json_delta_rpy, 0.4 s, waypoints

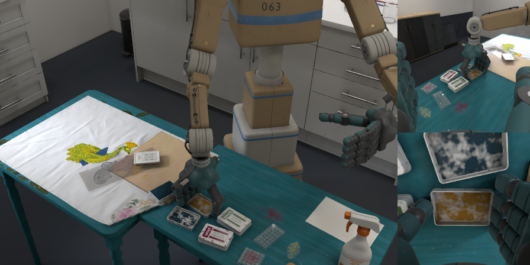R 589 -387 25, 0 0 -100, -77 -64 0, 91, tips 0 -62 180, 43 55 184, 14 55 184, -14 55 184, -43 55 184. L 643 30 305, -1 -100 -8, -100 1 -2, 156, tips 0 97 180, 43 -93 183, 14 -93 183, -14 -93 183, -43 -93 183. Camera 1686 -539 1147, -79 11 -60, 14 99 -1

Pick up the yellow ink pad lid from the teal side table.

{"right": {"position": {"x": -3.1, "y": -1.1, "z": 16.2}, "rotation": {"roll": -0.4, "pitch": -0.7, "yaw": -0.1}, "grip": 0.48, "thumb": {"thumb_x": 0.0, "thumb_y": 9.3, "thumb_z": 0.2}, "index": {"index_x": 0.0, "index_y": -3.9, "index_z": 0.0}, "middle": {"middle_x": 0.0, "middle_y": -3.9, "middle_z": 0.0}, "ring": {"ring_x": 0.0, "ring_y": -3.9, "ring_z": 0.0}, "little": {"little_x": 0.0, "little_y": -3.9, "little_z": 0.0}}, "left": {"position": {"x": 4.9, "y": 0.3, "z": -0.4}, "rotation": {"roll": 3.5, "pitch": -1.1, "yaw": -0.6}, "grip": 0.89, "thumb": {"thumb_x": 0.0, "thumb_y": -13.0, "thumb_z": 0.3}, "index": {"index_x": 0.0, "index_y": 13.3, "index_z": 0.2}, "middle": {"middle_x": 0.0, "middle_y": 13.3, "middle_z": 0.2}, "ring": {"ring_x": 0.0, "ring_y": 13.3, "ring_z": 0.2}, "little": {"little_x": 0.0, "little_y": 13.3, "little_z": 0.2}}}
